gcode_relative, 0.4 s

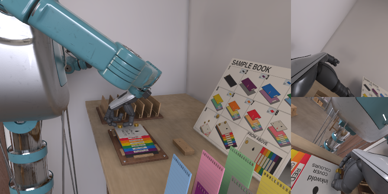R 317 -29 28, 0 1 -100, -93 38 0, 10, tips 18 29 106, 17 65 108, 6 43 73. L 347 293 241, 54 -84 -6, -80 -49 -34, 96, tips 15 12 123, 21 -106 124, 4 -106 125. Base. Camera 151 -943 384, 27 93 -25, 96 -28 -1

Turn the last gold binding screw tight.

T1 G91 G1 X-1.4 Y-0.7 Z-1.5 A-0.2 B-0.5 C51.0 S10.0
